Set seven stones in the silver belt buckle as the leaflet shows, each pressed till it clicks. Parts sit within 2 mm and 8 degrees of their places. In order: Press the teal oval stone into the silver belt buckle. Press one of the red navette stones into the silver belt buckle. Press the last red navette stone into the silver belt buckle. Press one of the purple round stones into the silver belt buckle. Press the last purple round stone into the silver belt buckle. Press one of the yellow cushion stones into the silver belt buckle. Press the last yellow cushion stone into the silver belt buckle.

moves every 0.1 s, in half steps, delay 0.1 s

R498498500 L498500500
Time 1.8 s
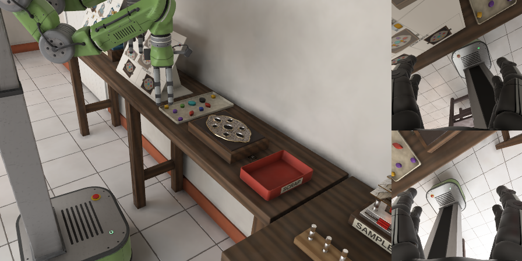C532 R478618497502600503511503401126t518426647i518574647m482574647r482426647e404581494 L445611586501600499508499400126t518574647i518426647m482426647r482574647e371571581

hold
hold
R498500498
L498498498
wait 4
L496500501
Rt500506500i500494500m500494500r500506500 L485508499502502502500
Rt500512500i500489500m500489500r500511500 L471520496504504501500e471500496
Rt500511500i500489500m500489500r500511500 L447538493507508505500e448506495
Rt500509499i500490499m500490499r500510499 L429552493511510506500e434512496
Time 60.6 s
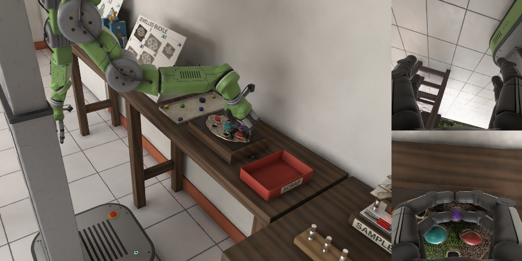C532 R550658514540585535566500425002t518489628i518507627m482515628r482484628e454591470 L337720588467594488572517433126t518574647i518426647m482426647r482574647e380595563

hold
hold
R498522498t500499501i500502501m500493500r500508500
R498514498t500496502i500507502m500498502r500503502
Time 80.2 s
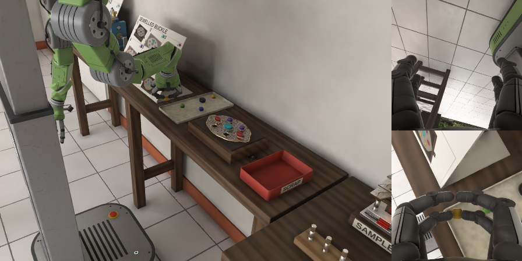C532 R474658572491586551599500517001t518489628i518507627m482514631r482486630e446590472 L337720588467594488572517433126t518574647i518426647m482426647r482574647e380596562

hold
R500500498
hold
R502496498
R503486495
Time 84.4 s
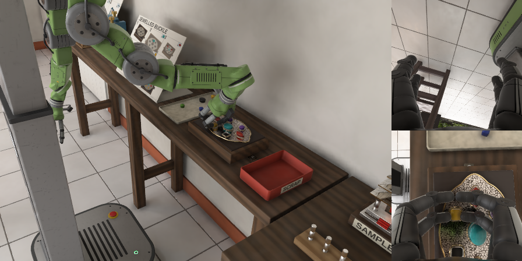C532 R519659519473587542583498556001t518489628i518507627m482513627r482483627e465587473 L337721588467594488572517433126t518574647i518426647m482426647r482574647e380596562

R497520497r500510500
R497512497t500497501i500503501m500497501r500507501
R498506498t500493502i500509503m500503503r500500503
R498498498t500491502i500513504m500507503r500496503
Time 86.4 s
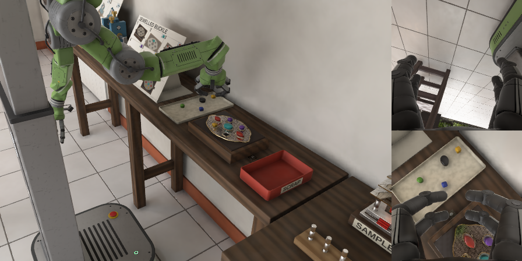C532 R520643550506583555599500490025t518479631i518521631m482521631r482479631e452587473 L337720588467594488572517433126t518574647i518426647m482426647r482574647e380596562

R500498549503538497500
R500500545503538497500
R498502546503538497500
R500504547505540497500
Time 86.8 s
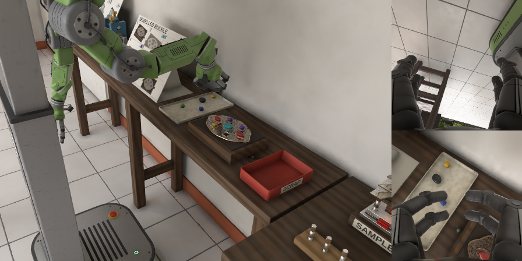C532 R521643561521582553593500463025t518479631i518521631m482521631r482479631e452587475 L337720588467594488572517433126t518574647i518426647m482426647r482574647e380596562

R501508551505540497500
R506510556503538497500
R510512565503538497500
R516516574503538497500
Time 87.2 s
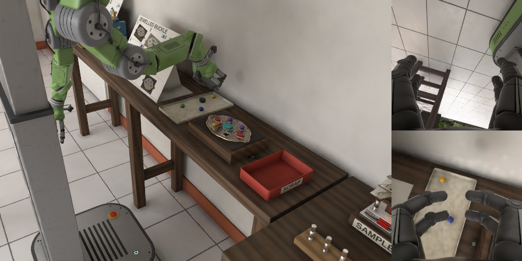C532 R522644572537580547579500439025t518479631i518521631m482521631r482479631e453587481 L337720588467594488572517433126t518574647i518426647m482426647r482574647e380596562

R520524582502538498500
R522534583502536498500
R520548573502532498500
R516556556502524498500
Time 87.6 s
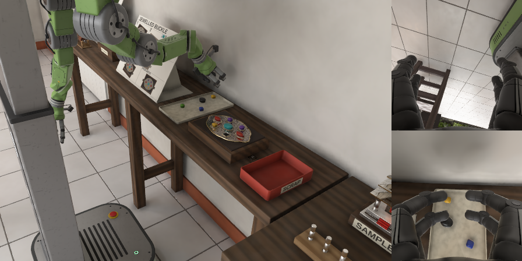C532 R526649588549579537560500420025t518479631i518521631m482521631r482479631e460584499 L337720588467594488572517433126t518574647i518426647m482426647r482574647e380596562

R511548530502514498500
R504534509
R499518496
hold
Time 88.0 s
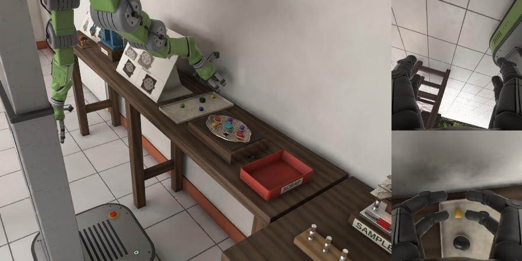C532 R529659597555578531550500413025t518479631i518521631m482521631r482479631e465579513 L337720588467594488572517433126t518574647i518426647m482426647r482574647e380596562

hold
hold
R502508498m500499500
R502518498t500502499i500496499m500496499r500504499
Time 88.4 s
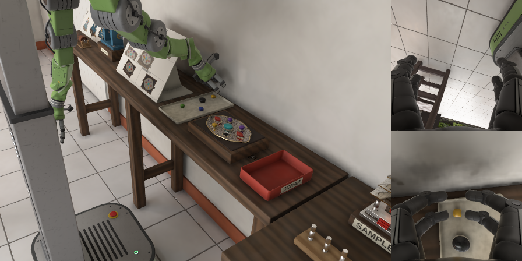C532 R529660596554578531550500413025t518479631i518521631m482521631r482479631e465579513 L337720588467594488572517433126t518574647i518426647m482426647r482574647e380596562

R499528496t500502500i500499500m500499500r500502500
R499530496t500502499i500497499m500497499r500503499
R499526496t500500501i500501500m500501500r500500501
R500518498
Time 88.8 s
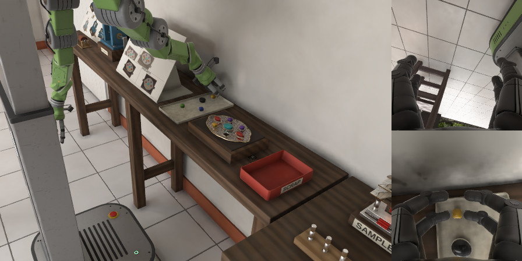C532 R529666596554578531550500413022t518481630i518519630m482519630r482481630e466578516 L337720588467594488572517433126t518574647i518426647m482426647r482574647e380596562

R500510498r500499500
hold
Rt500500499
hold
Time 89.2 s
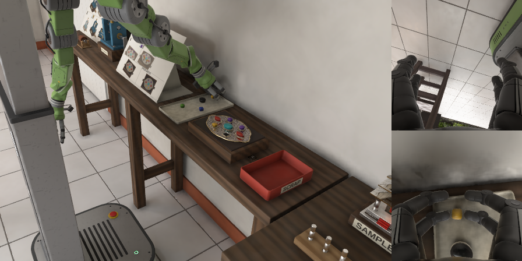C532 R529668596554578531550500413023t518481631i518520630m482519630r482481630e467577518 L337720588467594488572517433126t518574647i518426647m482426647r482574647e380596562

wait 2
Rt500505500i500495500m500495500r500505500
hold
Rm500495500
Rt500503500i500495500m500495500r500505500
Rm500499500r500501500
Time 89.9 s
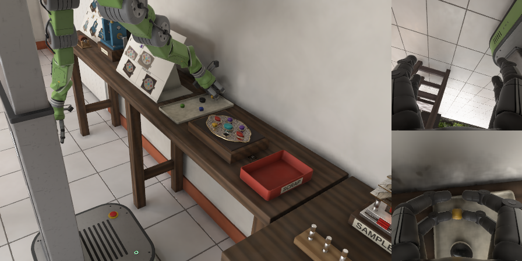C532 R529668596554578531550500413014t518485630i518515630m482515631r482485630e467577518 L337720588467594488572517433126t518574647i518426647m482426647r482574647e380596562

Rt500498500i500500501
Rt500499499i500498499m500496498r500504498
Rt500501499i500497498m500494497r500506497
Rt500502499
Rt500503499i500496498m500493497r500507497
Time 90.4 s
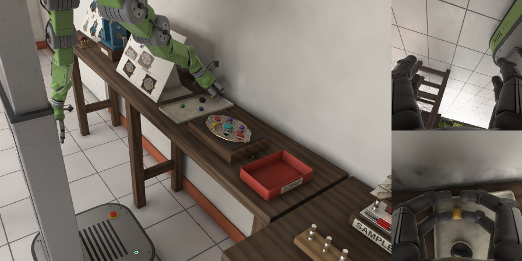C532 R529668596554578531550500413009t518486630i518512630m482514631r482486630e467577518 L337720588467594488572517433126t518574647i518426647m482426647r482574647e380596562

Rm500492497
Rt500502499i500497498m500491496r500508496
Rt500502499i500497498m500490495r500509495
hold
R500496498
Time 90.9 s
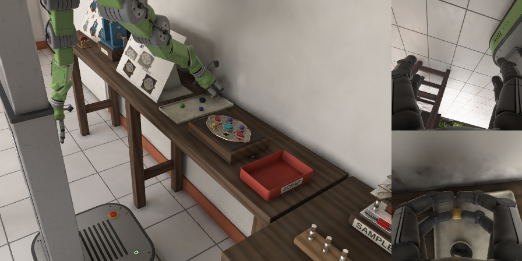C532 R529668596554578531550500413001t518489628i518507627m482514631r482486631e467577518 L337720588467594488572517433126t518574647i518426647m482426647r482574647e380596562

R500490498r500509496
R500480498i500500501m500491495
R499470496i500501501m500491496
R499462496t500498503i500506504m500498500r500503500
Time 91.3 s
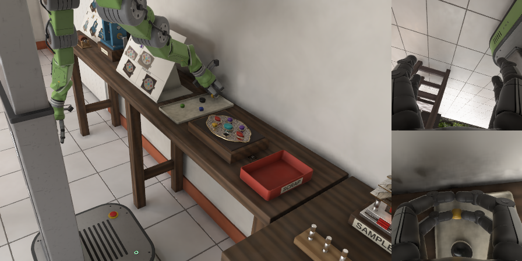C532 R529667596554578531550500413000t518490628i518506626m482514631r482486631e467578517 L337720588467594488572517433126t518574647i518426647m482426647r482574647e380596562

R500458498m500497500r500504500
R500462498
R500472498m500496499r500504499
R500484498m500495498r500504498
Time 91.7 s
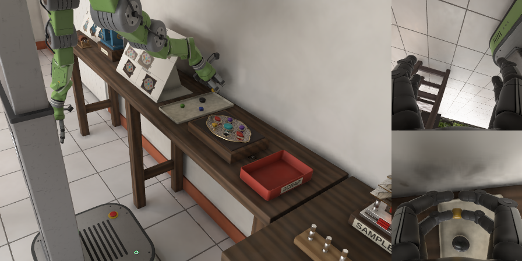C532 R529659596554578531550500413006t518488631i518511630m482514632r482486632e464579513 L337720588467594488572517433126t518574647i518426647m482426647r482574647e380596562

Rr500505498
R500496498m500495497r500505497
Rm500494497r500506497
hold
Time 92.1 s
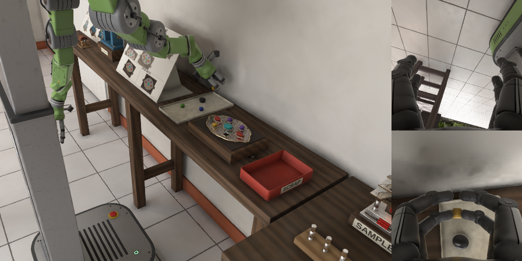C532 R529657596554578531550500413007t518488631i518512630m482514632r482486632e464579512 L337720588467594488572517433126t518574647i518426647m482426647r482574647e380596562

Rm500493496r500506496
R499490494r500507496
R498476490500498500500
R494464473500490500500m500492495r500508496
R488452445500478500500r500508495
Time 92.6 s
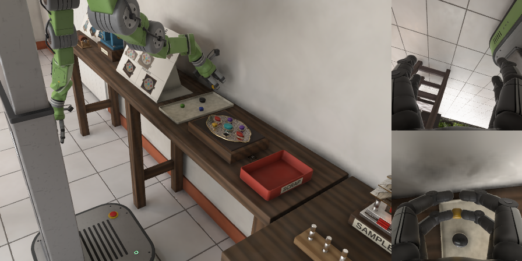C532 R529655596554578531550500414007t518488631i518512630m482514632r482486632e463580510 L337720588467594488572517433126t518574647i518426647m482426647r482574647e380596562

R485452421500468500500m500491495r500509495
R486458415500462498500m500491495
R490470414500460498500
R494478417500460500500m500490494r500510494
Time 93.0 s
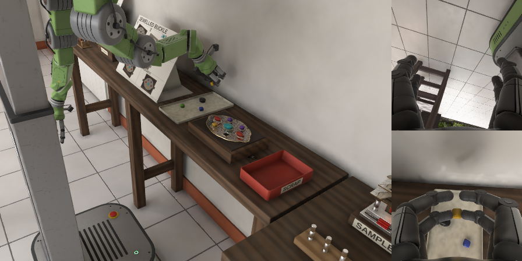C532 R526646583547578542567500426007t518488631i518512630m482514632r482486632e457585491 L337720588467594488572517433126t518574647i518426647m482426647r482574647e380596562

R499484420500460500500
R502488424500460500500m500489494r500511494
R506492423500460500500
R508492425500462500500m500489493r500511493
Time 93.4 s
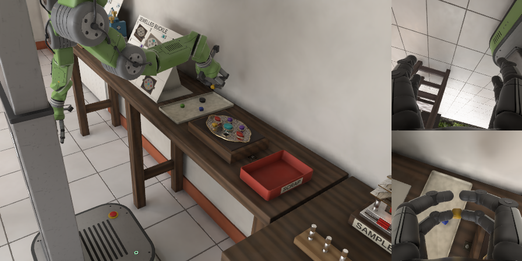C532 R525642566533578553585499447007t518488631i518512630m482514632r482486632e452587477 L337720588467594488572517433126t518574647i518426647m482426647r482574647e380596562

R506496423500462500500m500488493r500512493
R506498423500460500500
R506498423500460502500r500513493
R506498425500460502500m500487492r500513492
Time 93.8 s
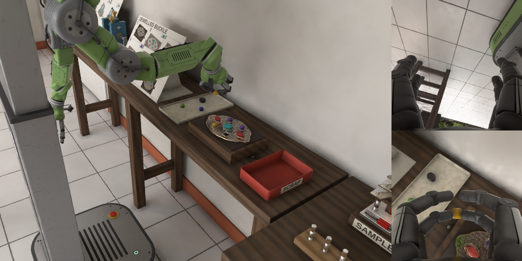C532 R525641551518578560596499473007t518488631i518512630m482514631r482486632e450587471 L337720588467594488572517433126t518574647i518426647m482426647r482574647e380596562

R506500423500460500500
R504502423500460500500m500486492r500514492
R504502423498460500500
R506500423498460500500m500486491r500515491
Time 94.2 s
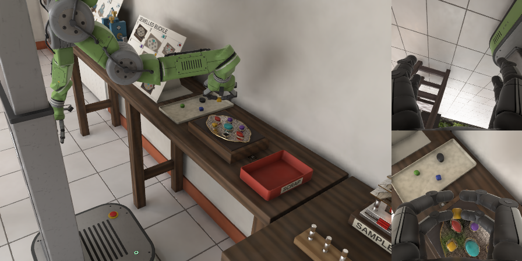C532 R526641536500577564600499501007t518488631i518512630m482514631r482486632e453586470 L337720588467594488572517433126t518574647i518426647m482426647r482574647e380596562

R506500425498460502500m500485491e547494498
R509502426498460502500e553494497
R509506428498460500500r500516490
R509510428498460500500m500484490
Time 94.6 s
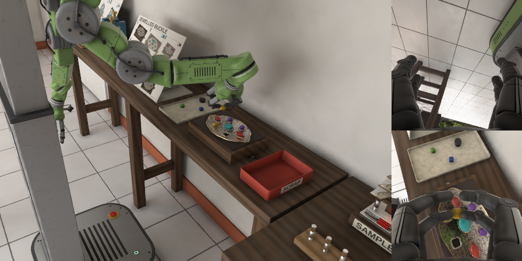C532 R527641521483577561596499529007t518488631i518512630m482514631r482486632e462585470 L337720588467594488572517433126t518574647i518426647m482426647r482574647e380596561

R508522433498462500500
R508540441498468502500
R505546458498476502500m500483489r500517489
R503540477
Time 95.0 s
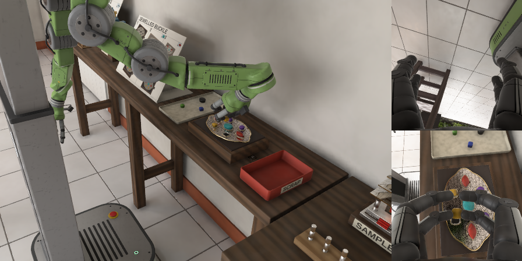C532 R528645507467577554585499552007t518488631i518512630m482514631r482486632e473583468 L337720588467594488572517433126t518574647i518426647m482426647r482574647e380596561

R500526492498496498500r500518489
Rm500482489r500518488
hold
Rm500481488r500519488
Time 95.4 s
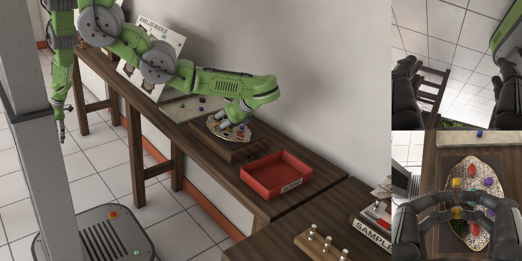C532 R529652504464577552582500557007t518488631i518512630m482514631r482486632e477584468 L337720588467594488572517433126t518574647i518426647m482426647r482574647e380596561

hold
Rr500519487
R500504498m500481487r500520487
R500512500m500480487
